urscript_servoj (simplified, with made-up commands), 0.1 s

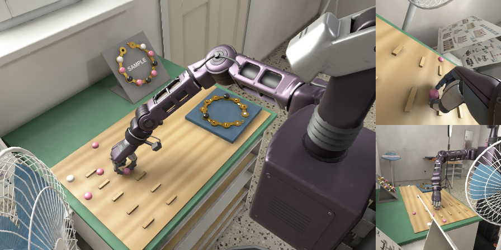R joints 88 13 -123 76 108 -20 -15, 532 66 20, 0 0 -100, 38 92 0, 13, tips 13 21 104, 13 57 105, 5 36 62, -8 33 55, -18 33 50. Torso joints 580. Base. Camera 18 370 793, 45 -54 -71, -77 -64 0
servoj([1.5320, 0.2222, -2.1550, 1.3181, 1.8865, -0.3521, -0.2648])
rq_move(213)
set_thumb([0.013, 0.021, 0.104])
set_index([0.013, 0.057, 0.105])
set_middle([0.005, 0.036, 0.062])
set_ring([-0.008, 0.033, 0.055])
set_little([-0.018, 0.033, 0.050])
set_torso([0.580])
set_base([0.000, 0.000, 0.0000])

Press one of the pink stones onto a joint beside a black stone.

servoj([1.5266, 0.2197, -2.1554, 1.3135, 1.8833, -0.3483, -0.2648])
rq_move(225)
set_thumb([0.013, 0.023, 0.104])
set_index([0.013, 0.053, 0.106])
set_ring([-0.008, 0.033, 0.056])
set_little([-0.018, 0.032, 0.050])
set_base([0.000, 0.000, 0.0003])
